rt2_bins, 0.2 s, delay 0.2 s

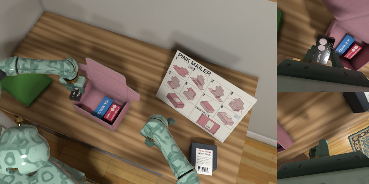R 414 -305 981, -2 0 -100, -26 -97 1, 0. L 510 145 953, -2 0 -100, 18 -98 -1, 49. Base. Camera 107 -379 2100, 41 19 -89, 42 -91 0

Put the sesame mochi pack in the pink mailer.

0 128 128 128 128 128 128 255 131 117 127 128 128 115 149 128 128 128
